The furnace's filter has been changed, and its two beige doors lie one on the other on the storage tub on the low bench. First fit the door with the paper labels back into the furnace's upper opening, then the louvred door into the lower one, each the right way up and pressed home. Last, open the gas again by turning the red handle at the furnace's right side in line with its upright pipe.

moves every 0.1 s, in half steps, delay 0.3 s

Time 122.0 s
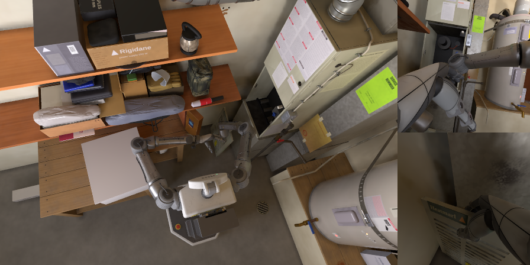C567 R603989473475583551594509532037t517540635i524601635m506584636r489581631e619871410 L568891386575550456434549443104t509510633i525388635m506387635r489387631e432861371

Rt500501499i500498500m500499499r500506500
Rt501515494i500490501m500494499
Rt504530484i499479500m500489497
Rt506540474i499471498m500484496r500499500
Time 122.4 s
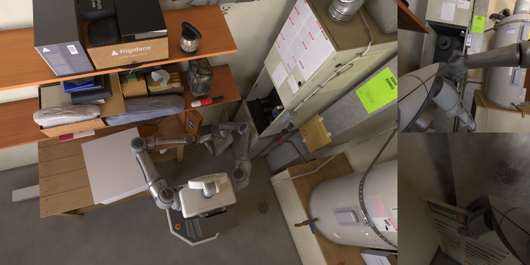C567 R603989473475583551594509532033t517544635i524601635m506584636r489581631e619871410 L568891386575550456434549443104t509510633i525388635m506387635r489387631e432861371

Rt503527481m500489497r500494499
Rt502526483i499480497m500487497r500493499
Rt502526483i499482497r500493499
Rt503528482i499482497m499486496r500494499
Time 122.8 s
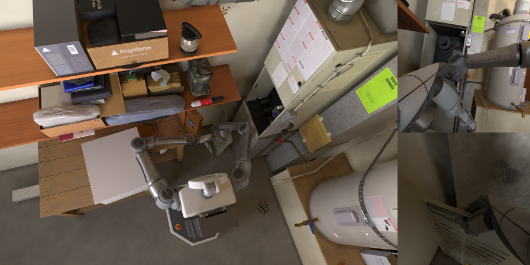C567 R603990473475583550594509532003t521562626i524586636m506577634r489586631e619871410 L568891386575550456434549443104t509510633i525388635m506387635r489387631e432861371

Rt503529480i500481496m499485495r500494499
Rt503530479r500500501
Rt503530479i500482497r500505502
Rt503530478r500505501
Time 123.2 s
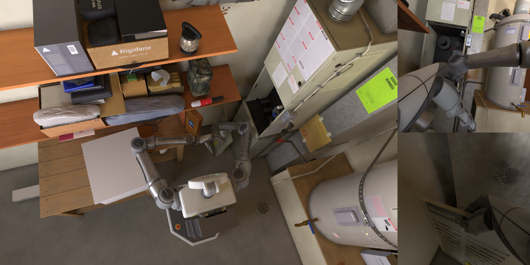C567 R603989473475583550594509532001t521562628i523584635m507576634r489577630e619871410 L568891386575550456434549443104t509510633i525388635m506387635r489387631e432861371

Rt503530478
R498498501t503530478r500498499
Rt503530478m500484495r500493499
Rt503530478
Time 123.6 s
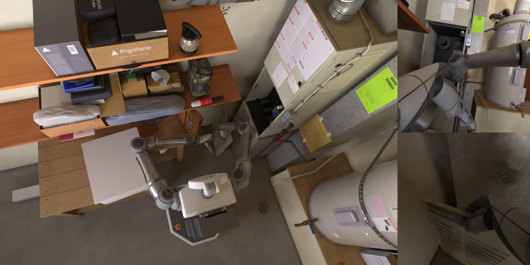C567 R604989473475583550594509532001t521563628i523584635m506577635r489580631e619871410 L568891386575550456434549443104t509510633i525388635m506387635r489387631e432861371

Rt503530478r500502501
Rt503530478r500505501
Rt503530478
Rt503530478
